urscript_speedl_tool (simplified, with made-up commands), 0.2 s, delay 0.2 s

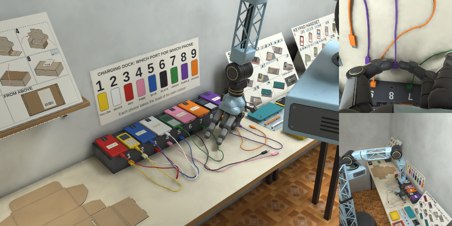R 199 802 1266, -11 99 3, -68 -5 -73, 12, tips 0 -19 158, 30 125 157, 0 16 160, -30 125 157. Base. Camera 822, -4 48 88, 100 8 0

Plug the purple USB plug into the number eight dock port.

speedl(in_tool([0.001, -0.002, 0.019, 0.00, 0.00, 0.00]), a=5)
rq_move(235)
set_thumb([0.000, 0.000, 0.000])
set_index([0.000, 0.000, 0.000])
set_middle([0.000, 0.000, 0.000])
set_ring([0.000, 0.000, 0.000])
set_base([0.000, 0.000, 0.00])
